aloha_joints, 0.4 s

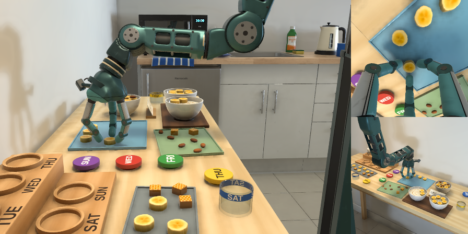R joints -15 12 82 22 -60 144, 484 144 848, 0 0 -100, -70 -72 0, 37, tips 0 -27 152, 23 13 152, -24 14 153. Torso joints 790. Base. Camera 104 850 1109, 27 -93 -26, -96 -28 0
[-0.258, 0.203, 1.429, 0.390, -1.043, 2.505, 0.25, 0.000, -0.027, 0.152, 0.023, 0.013, 0.152, -0.024, 0.014, 0.153, 0.790, 0.000, 0.000, 0.000]

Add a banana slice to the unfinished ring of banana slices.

[-0.258, 0.203, 1.409, 0.394, -1.024, 2.496, 0.17, 0.000, -0.022, 0.152, 0.018, 0.011, 0.152, -0.017, 0.010, 0.153, 0.790, 0.000, 0.000, 0.000]
